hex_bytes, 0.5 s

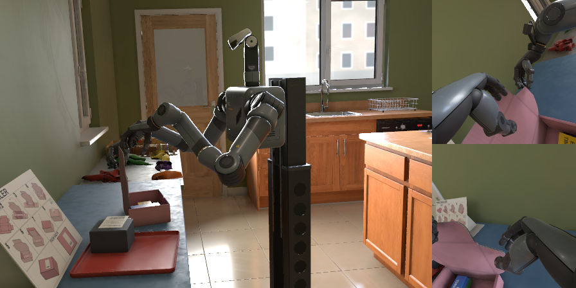R -431 351 1764, 18 65 -74, -97 2 -22, 24, tips 17 26 124, 25 67 125, 6 67 125, -14 68 121. L -336 278 1659, -35 93 10, 84 36 -40, 56, tips 17 -10 124, 27 -83 125, 6 -83 125, -16 -83 121. Base. Camera 1351, -1 16 99, 100 4 0

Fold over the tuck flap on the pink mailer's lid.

8787EF9A0800800800BE68008008008008008008008008008008008007426058AF84073947A6AB800800800800800800800800800800800800800800800
